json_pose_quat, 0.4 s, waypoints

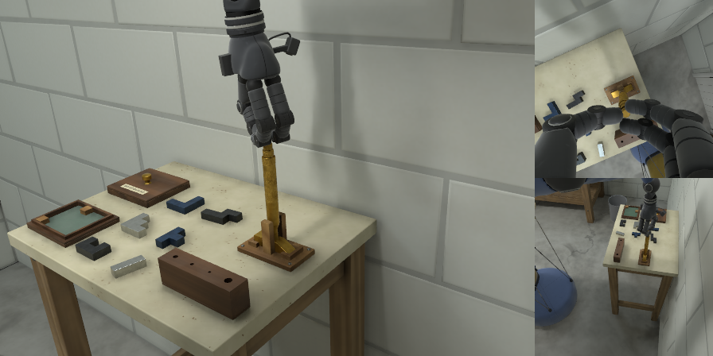R 859 -47 214, 5 -8 -100, -54 -84 4, 0, tips 0 -13 158, 15 11 159, -15 5 158. Camera 188 -532 509, 74 54 -40, 56 -83 -7
{"arm": {"position": [0.859, -0.047, 0.214], "rotation": [0.030, 0.958, -0.282, 0.035], "gripper": 0.000, "thumb": [0.000, -0.013, 0.158], "index": [0.015, 0.011, 0.159], "middle": [-0.015, 0.005, 0.158]}}

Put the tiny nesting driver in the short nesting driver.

{"arm": {"position": [0.864, -0.047, 0.213], "rotation": [0.045, 0.754, -0.655, 0.016], "thumb": [0.000, -0.009, 0.157], "index": [0.015, 0.004, 0.156]}}
